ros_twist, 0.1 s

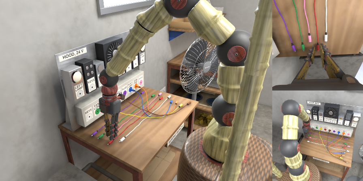R 500 156 53, -1 12 -99, -100 0 1, 20. Camera -63 692 679, 53 -71 -47, -81 -58 -4

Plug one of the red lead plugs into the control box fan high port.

twist: {linear: {x: 0.001, y: -0.008, z: -0.044}, angular: {x: 0.00, y: 0.00, z: 0.00}}
gripper: {position: 0.020}
